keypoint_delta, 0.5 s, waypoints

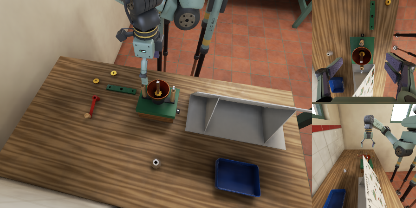R -34 453 375, 0 100 0, 21 0 98, 108. Base. Camera 725, -2 89 46, 100 2 0

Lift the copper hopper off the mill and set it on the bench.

R529578484501500499501501499 B500500500
